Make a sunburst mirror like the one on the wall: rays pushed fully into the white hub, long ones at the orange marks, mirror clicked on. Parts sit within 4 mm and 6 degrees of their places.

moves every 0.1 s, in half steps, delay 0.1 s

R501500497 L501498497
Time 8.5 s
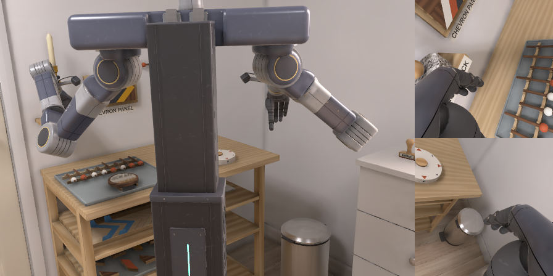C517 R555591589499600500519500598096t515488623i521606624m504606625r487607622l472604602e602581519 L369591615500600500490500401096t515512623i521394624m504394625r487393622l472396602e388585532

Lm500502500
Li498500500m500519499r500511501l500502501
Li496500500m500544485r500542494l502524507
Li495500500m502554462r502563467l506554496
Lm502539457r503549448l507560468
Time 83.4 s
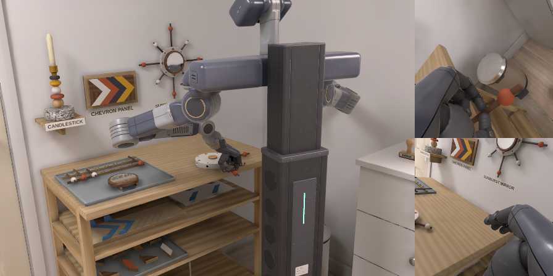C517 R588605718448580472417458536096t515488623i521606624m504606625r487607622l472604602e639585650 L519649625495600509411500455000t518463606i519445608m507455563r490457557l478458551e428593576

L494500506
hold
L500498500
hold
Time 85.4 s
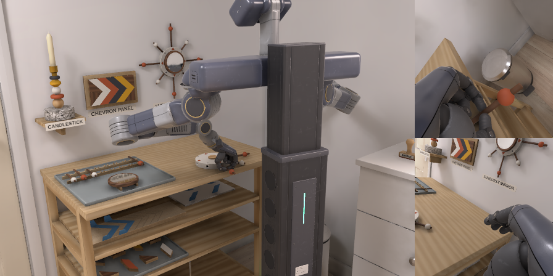C517 R588605718448580472417458536096t515488623i521606624m504606625r487607622l472604602e639585650 L516650631495599511411500455000t518464606i519445608m507455563r490457557l478458551e427591577

Lt500503500i500497500
hold
Lt500501500i500498500m500500501
L501498497t500499500i500498500m500501505r500501502l500500503
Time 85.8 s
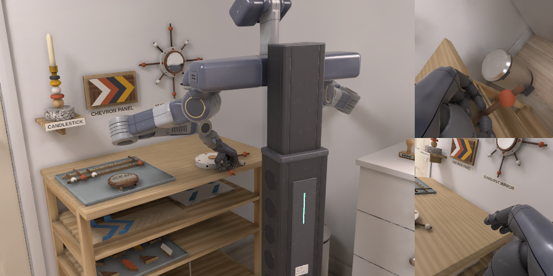C517 R588605718448580472417458536096t515488623i521606624m504606625r487607622l472604602e639585650 L516650631495599511411500455003t518467606i519442608m507455563r490457557l478458551e427591577

L501496497m500502507r500503504l501502505
L499480498m500501507r500504505l501503504
L498454497m500500506r500501505l501502504
L491432497500494500500r500500504l501501504
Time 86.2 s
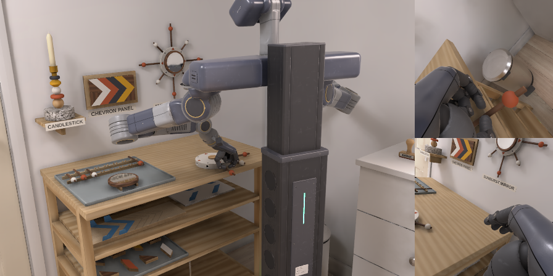C517 R587605718448580472417458536096t515488623i521606624m504606625r487607622l472604602e639585650 L516647631495599512411500455002t518466607i519441608m507457571r490460561l478461556e427590578

L479422497500484500500r500499503l500500503e485456491
L455436496499468498500m500500501r500500502
L427466495498450497500r500500502
L409490495497438495500
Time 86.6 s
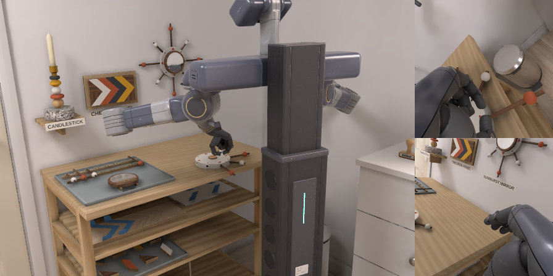C517 R588605718447580472417458536096t515488623i521606624m504606625r487607622l472604602e639585650 L509633631493599510420501440002t518466606i519441608m507456574r490460565l478461559e424582574

L401500495497432495500
L399504495497430495500e502516405
L399504495498430494500e511518411
L401504495499430496500e516522425
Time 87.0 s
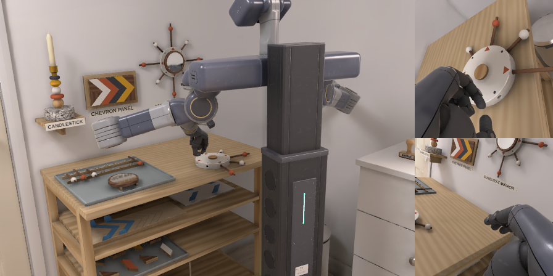C517 R587605718448580472417458536096t515488623i521606624m504606625r487607622l472604602e639585650 L487633630494600504461502408002t518466606i519441608m507457574r490460566l478461560e422585551

L401504495499432496500
L400504494502432496500
L399504495502430496500
L400502494502430496500e516526477
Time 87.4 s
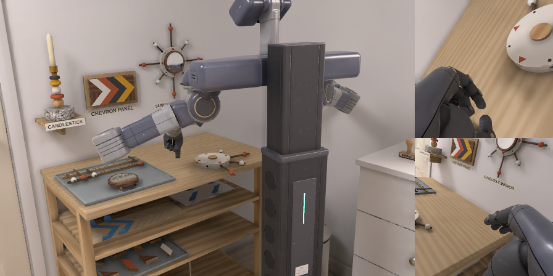C517 R587605718448580472416458536096t515488623i521606624m504606625r487607622l472604602e639585650 L465634629497600503513503401002t518466606i519441608m507457574r490460566l478461560e427591536

L400504494502430496500e512524490
L401504495503432498500e512526500
L403504494503432498500e510526508
L403504494505430497500e507522517
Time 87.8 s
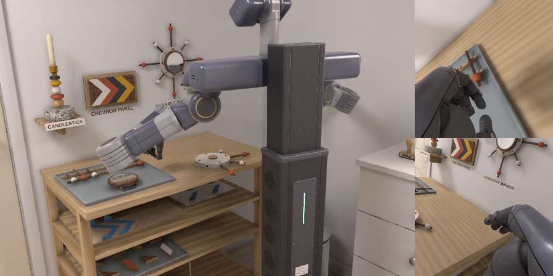C517 R587605718448580472416458536096t515488623i521606624m504606625r487607622l472604602e639585650 L443635628499600504562504421002t518466606i519441608m507457574r490460566l478461560e431597532

L403504494506430498500e500518526
L403504494504430499500
L403502494506432501500
L403502494506432501500e494510545
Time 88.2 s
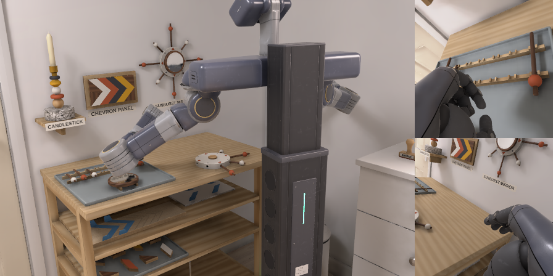C517 R587605718448580472416458536096t515488623i521606624m504606625r487607622l472604602e639585650 L421635627498600507593504465002t518466606i519441608m507457574r490460566l478461560e431601536

L403504494506430501500e491502552
L404504496505430504500e490498557
L406504495505432504500e490496561
L407502494505434504500e489490564
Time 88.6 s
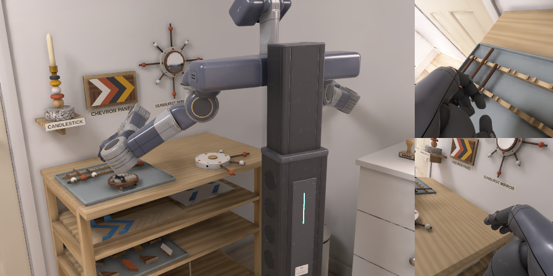C517 R587605718448580472416458536096t515488623i521606624m504606625r487607622l472604602e639585650 L399637626493599509598506517002t518466606i519441608m507457574r490460566l478461560e430603547

L411502496505436504500e489484564
L430502496503450505500
L457500497502470503500
L481498496501486502500
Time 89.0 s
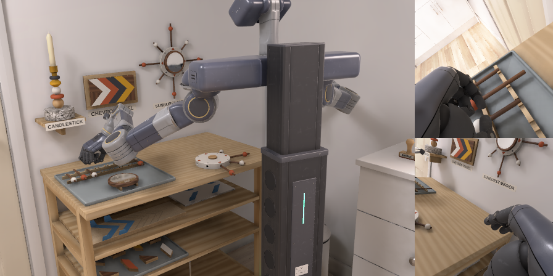C517 R587605718448580472416458536096t515488623i521606624m504606625r487607622l472604602e639585650 L382637625487599507582507556002t518466606i519441608m507457574r490460566l478461560e428600559

hold
hold
L500500500500500500500
hold
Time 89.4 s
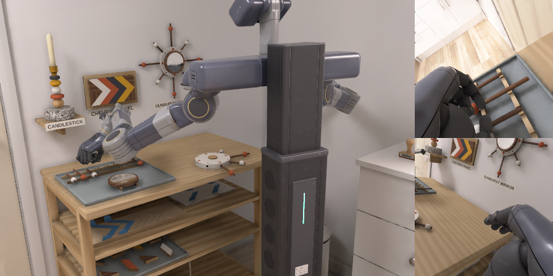C517 R587605718448580472416458536096t515488623i521606624m504606625r487607622l472604602e639585650 L380637625486599507580507559002t518466606i519441608m507457574r490460566l478461560e428599561

hold
L501502497
L499508498
L497522499
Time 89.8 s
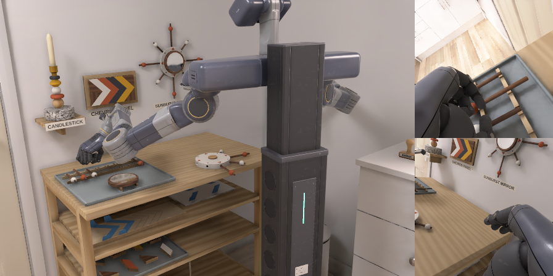C517 R587605718448580472416458536096t515488623i521606624m504606625r487607622l472604602e639585650 L380638625486599507580507560002t518466606i519441608m507457574r490460566l478461560e428599562

L498534501
L498540501
L498538501t500496500i500504500
L498524501t500495500i500505500
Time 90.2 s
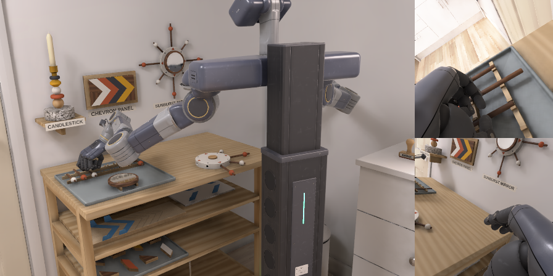C517 R587605718448580472416458536096t515488623i521606624m504606625r487607622l472604602e639585650 L379645625487599507580507560002t518466606i519441608m507457574r490460566l478461560e429602562

L500512500i500505500
Lt500502500i500501500
L501504497t500500499i500502499r500500499
Lt500497497i501504497m500500497r500500497l501499498
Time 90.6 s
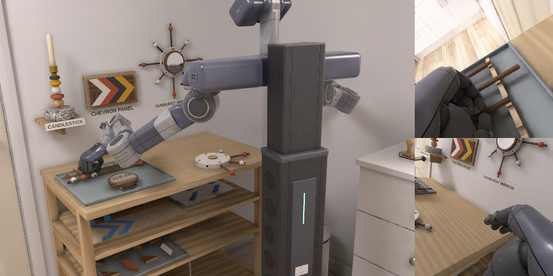C517 R588605718448580472417458536096t515488623i521606624m504606625r487607622l472604602e639585650 L379648626486599507580507560000t518464607i519444608m507457574r490460566l478461560e430604563

Lt501495497i501505497
Lm500500497r500500497l501499497
Li501505498m500500497r500500497
L501492497t500495498m500500497r500500497l500500498
L500484500m500500497r500500497l500500498
